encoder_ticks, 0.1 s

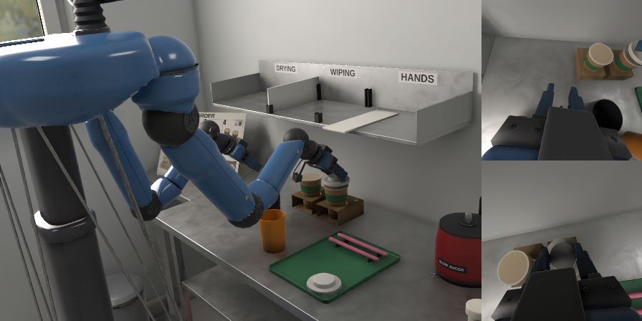R joints -20 31 83 -16 -70 21, 732 -36 159, 73 -1 -69, -1 -100 0, 50. L joints 6 9 119 11 -84 -12, 599 227 166, 69 -12 -71, -17 -99 0, 31. Torso joints 629. Base. Camera -349 -1077 724, 54 78 -31, 80 -59 -10
1816,2395,2993,1861,1255,2282,50,2115,2147,3402,2174,1090,1907,31,629,0,0,2048

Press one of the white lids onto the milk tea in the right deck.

1817,2397,2984,1870,1270,2274,47,2115,2147,3403,2174,1090,1907,31,629,0,0,2048
